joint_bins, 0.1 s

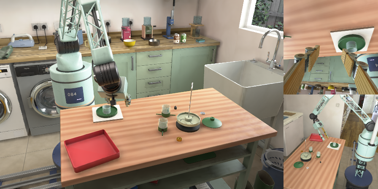R joints -10 46 101 23 72 19, 600 223 137, -63 26 -73, -40 -92 1, 69. Torso joints 165. Camera 1646 1 703, -85 28 -44, 31 95 0

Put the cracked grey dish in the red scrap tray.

124 131 118 130 133 133 99 128
